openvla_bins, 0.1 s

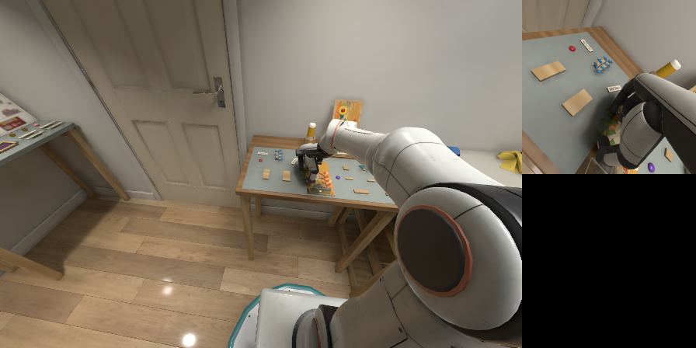R 191 3 764, 1 76 65, -14 -64 76, 34, tips 21 27 163, 22 104 164, 9 62 106, -14 57 94, -30 55 85. Base. Camera 536, 0 -73 -69

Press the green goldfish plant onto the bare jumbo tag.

129 129 128 128 129 127 67 128 128 128 128 128 128 128 128 128 128 128 128 128 128 128 128 128 128
